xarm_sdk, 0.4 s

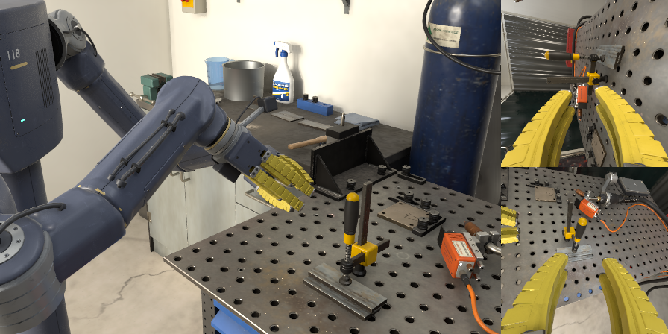R 641 -174 236, 70 24 -67, 48 -85 19, 54. L 654 40 125, 72 -66 -23, -33 -2 -94, 36. Camera 653 -955 618, -10 91 -39, 99 11 0
right.set_servo_cartesian([641.2, -173.8, 236.2, 164.0, -45.5, 41.0])
right.set_gripper_position(413)
left.set_servo_cartesian([654.2, 40.5, 125.1, -103.9, -13.2, -129.3])
left.set_gripper_position(276)

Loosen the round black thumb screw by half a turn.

right.set_servo_cartesian([705.4, -131.2, 201.0, 170.2, -47.5, 32.1])
right.set_gripper_position(404)
left.set_servo_cartesian([718.0, -14.4, 71.7, -95.7, 0.1, -131.4])
left.set_gripper_position(265)
